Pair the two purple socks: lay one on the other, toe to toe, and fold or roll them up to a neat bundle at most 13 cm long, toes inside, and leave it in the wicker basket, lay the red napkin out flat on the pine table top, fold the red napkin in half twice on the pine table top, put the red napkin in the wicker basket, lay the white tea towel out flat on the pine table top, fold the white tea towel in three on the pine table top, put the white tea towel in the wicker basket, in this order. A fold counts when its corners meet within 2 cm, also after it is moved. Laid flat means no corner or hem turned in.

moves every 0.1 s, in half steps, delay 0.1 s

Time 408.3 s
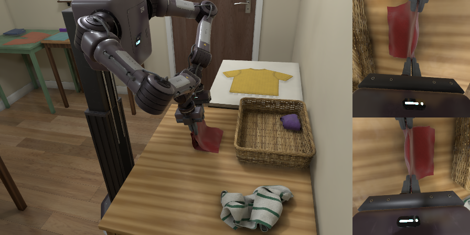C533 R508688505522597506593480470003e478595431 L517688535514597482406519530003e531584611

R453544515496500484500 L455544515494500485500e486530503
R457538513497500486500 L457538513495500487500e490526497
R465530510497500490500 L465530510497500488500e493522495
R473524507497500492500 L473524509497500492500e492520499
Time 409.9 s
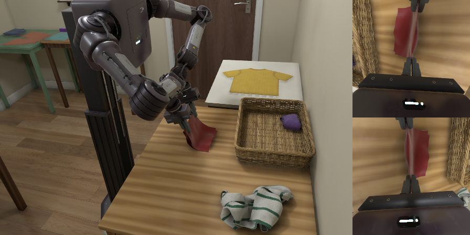C533 R503684507537593503590465474003e474599430 L512683536530593478410535525003e526591618

R556440482499484494500e506456479 L537440486499482494500
R556440482499482494500e504454477 L537440486499482492500
R556438482499482492500e502454480 L537440486499482492500e521490452
R555436486499480492500 L533438486501480494500e535470436
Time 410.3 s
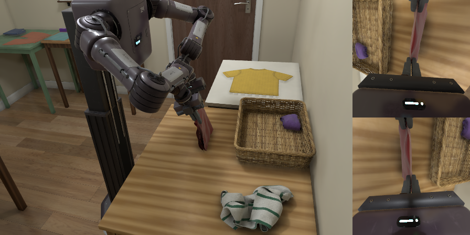C533 R516670503540591507591461486003e475590425 L520670533536591481409539513003e528591614

R553436486499480494500 L531434485501480494500e546434421
R549434487499480494500 L527434487501480492500e549390410
R547434487499480492500 L525436489501478492500e537372412
R543436489501480492500 L525436491501478494500e516376428
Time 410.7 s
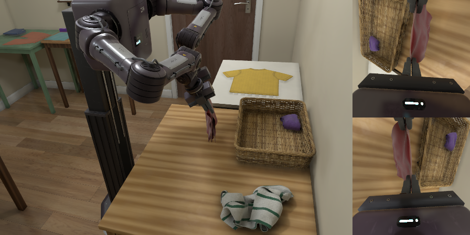C533 R528656500543589513590456501003e475580421 L527656530544589486410544500003e537576598

R539440490501482494500 L521438492501480494500e502394441
R532452495499486494500 L515452494502486496500e494426460
R520468498500492496500 L510470497500490496500e496456482
R510484501500496498500 L504484500e497482492
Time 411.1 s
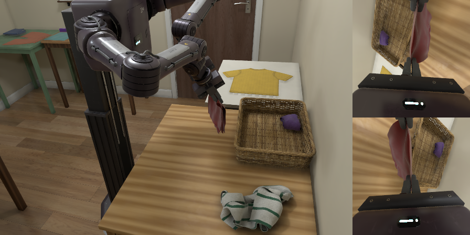C533 R536644498545587519587452511003e473573418 L532644528548587493413548489003e538553585

hold
L498500502500500500500
hold
hold
